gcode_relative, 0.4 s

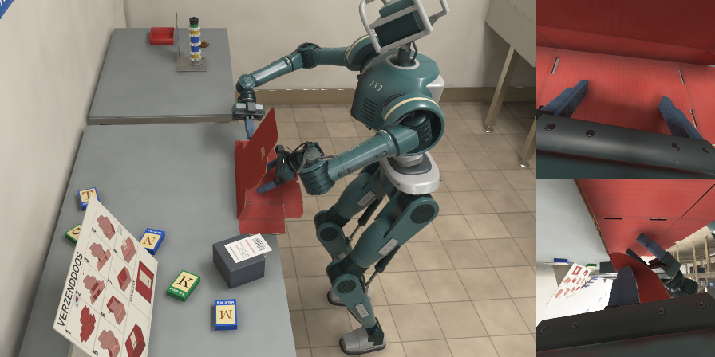R 473 -151 906, -3 84 -54, -97 -14 -18, 0. L 442 -8 818, 77 -16 -62, -21 -98 0, 110. Base. Camera 651 1480 1985, -12 -78 -61, -99 12 4

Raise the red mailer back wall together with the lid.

T1 G91 G1 X31.9 Y-17.4 Z7.9 A-11.2 B-19.1 C18.9 S0.4
